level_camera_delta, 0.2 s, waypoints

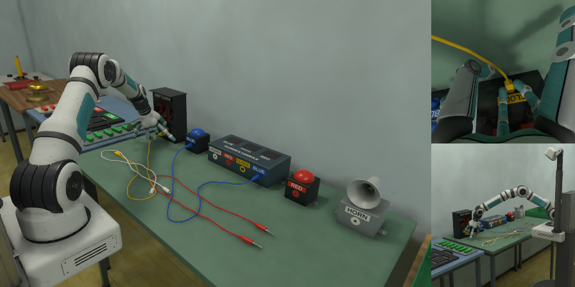R -276 539 1297, 25 91 34, 29 -41 87, 41, tips 0 -28 146, 113 -36 129, 17 23 147, -17 23 147, -112 -37 130. Base. Camera 582, 1 41 91, 100 -2 0

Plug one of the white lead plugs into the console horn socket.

R495494496499500501492t500499500i500499500m500500501r500501500l500500499 B500500500
